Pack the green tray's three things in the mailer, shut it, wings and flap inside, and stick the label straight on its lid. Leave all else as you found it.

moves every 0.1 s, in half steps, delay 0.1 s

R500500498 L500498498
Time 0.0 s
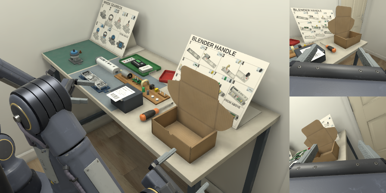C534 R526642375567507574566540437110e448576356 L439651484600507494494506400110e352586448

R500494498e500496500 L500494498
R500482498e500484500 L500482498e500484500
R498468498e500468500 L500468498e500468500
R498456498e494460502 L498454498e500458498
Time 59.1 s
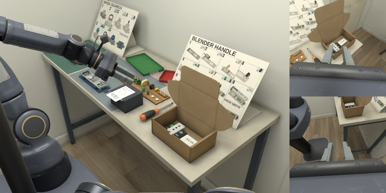C534 R573645345450552569582501558026e528587303 L484622459582558499495506400026e374556423

R489476595506500504500e503492520 L474496503498480534500
R489476595504498504500 L481498515498484534500
R489478593504498504500 L502510536498500530500
R489476595504498502500 L523520557497516524500
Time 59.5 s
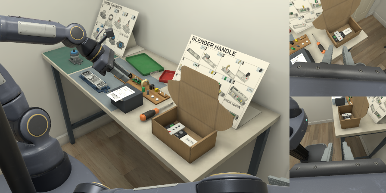C534 R571640365448548571581501559026e530585308 L481621461565576507505506400026e378555423

R489476597504498502500 L538528566497528512500
R489476597504498502500 L544530566498534500500
R489478591504500502500 L543528560498536492500
R489476591506500502500 L541526556497536488500
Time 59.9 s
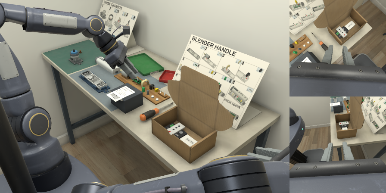C534 R569635386446545571580501560026e532585316 L489627475560580493483503401026e390558445

R489476593506498504500 L541524552497534484500
R489476595506498504500 L541522550495534484500e537552596
R489476591506498504500 L541522546493534484500
R489476593506498504500 L539522546491534484500
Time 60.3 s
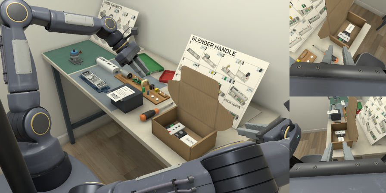C534 R567631406444541572579501561026e536587325 L499633486563573474458503409026e399568465

R489476595506500506500 L540522542489534487500
R489476593508500506500 L540522540489534487500
R489474591510498505500 L540524538489534487500
R489474591512498507500 L540526538487534489500
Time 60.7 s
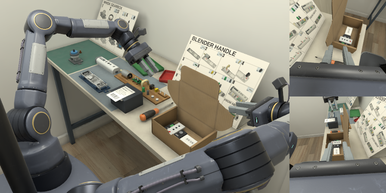C534 R565626427442535573578500562026e540592337 L508638496560564452437502423026e411586482

R490478579510500507500 L538526530490528493500
R493484556508500508500 L529524520494522496500
R496488528506500504500 L515512509
L504502502500504500500
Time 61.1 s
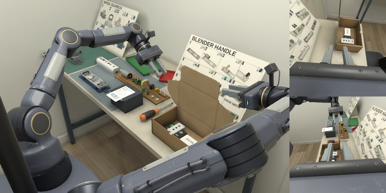C534 R563622442439526575578500563026e542597346 L515644502552557436422500437026e425601488

L498496498
R498498498
R496500502 L502502496500498500500
R483506517 L519520475
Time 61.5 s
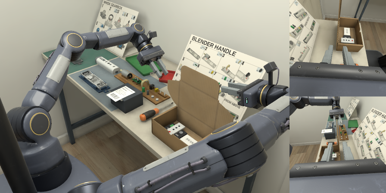C534 R563622443439526575578500563026e542597346 L515644502551557436422500437026e426602488

R468512532502500498500e502506508 L533536454
R466514536e503506510 L533538452500498500500
R472512528502500498500 L526530460
R483506515 L513514479
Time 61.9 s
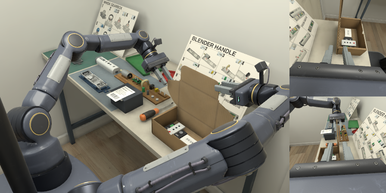C534 R558624449440526575578499563026e542597347 L522651494552557437423500436026e427602488

hold
hold
R498498498500500500493 L498498498502500500493
hold
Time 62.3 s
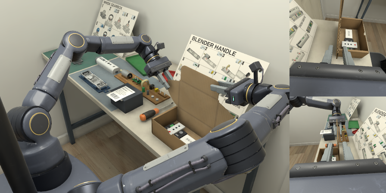C534 R557625451440526575578498563026e541597347 L523652493552557437423500436026e427601487

hold
hold
R500498498502500500493
L498498500500500500493
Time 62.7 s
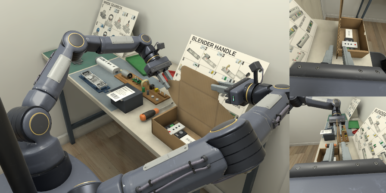C534 R556625451440526575578498563014e542597347 L523652492552558437423500436019e427601487

R498498496500500500495
L498498498500500500496
R498498498500500498497
L498498498500500498497
